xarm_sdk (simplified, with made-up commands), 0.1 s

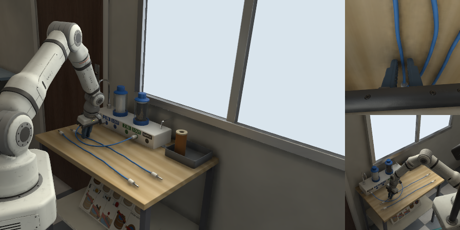R 356 535 15, -15 27 -95, -86 -51 -1, 16. Camera 134 -813 616, 43 84 -33, 90 -43 8
arm.set_servo_cartesian([356.2, 535.3, 14.6, -179.5, 17.9, -59.4])
arm.set_gripper_position(126)

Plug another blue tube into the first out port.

arm.set_servo_cartesian([356.3, 535.4, 14.4, -179.5, 17.9, -59.4])
arm.set_gripper_position(103)
